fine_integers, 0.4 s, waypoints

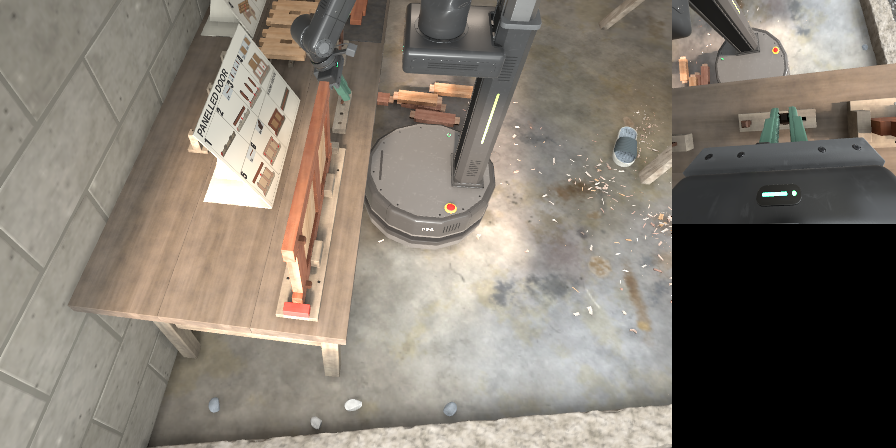R 329 286 887, -42 -6 -90, 2 100 -7, 13. Base. Camera 221 1365 1849, 8 -55 -83, -99 -11 -2
32917,28582,88671,-543,-27034,917,1304,0,0,0

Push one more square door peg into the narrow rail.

30816,34457,90579,-809,-31416,1706,4,15,-10,-3
